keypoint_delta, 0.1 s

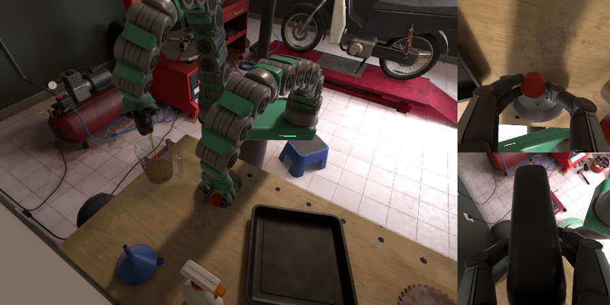R -309 545 714, -23 85 48, 90 0 44, 49, tips 0 -33 145, 12 34 147, -12 34 147. L -22 651 425, -2 99 11, -91 -7 40, 30, tips 0 24 145, 12 -23 147, -12 -23 147. Camera 740, 2 72 69, 100 -2 0

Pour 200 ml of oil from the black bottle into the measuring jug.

R494495512524513486497513473t500532489i500474492m500474492 L500500500514501494487499506t500470486i500524490m500524490
